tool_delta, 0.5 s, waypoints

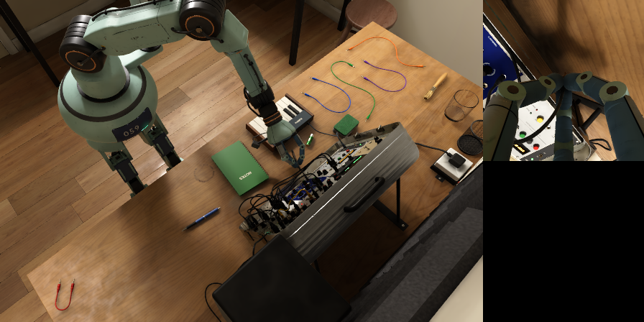R 151 1049 595, 46 60 -66, 50 43 75, 2, tips 0 -9 146, 7 4 146, -8 5 146. Base. Camera 1099, -2 87 50, 100 3 0

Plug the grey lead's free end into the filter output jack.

R475494458495490566504t500516491i481488486m519489487 B500500500
